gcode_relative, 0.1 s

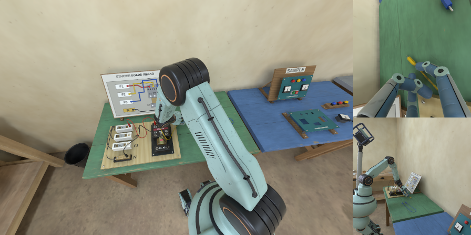R 507 -29 42, 37 -64 -67, -34 58 -74, 26, tips 0 29 103, 15 8 146, -15 9 147. Base. Head -20 53. Camera 42 185 718, 56 -20 -80, -34 -94 0

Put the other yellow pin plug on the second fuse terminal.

G91 G1 X8.5 Y-11.4 Z-4.3 A0.0 B0.1 C1.0 S26.2
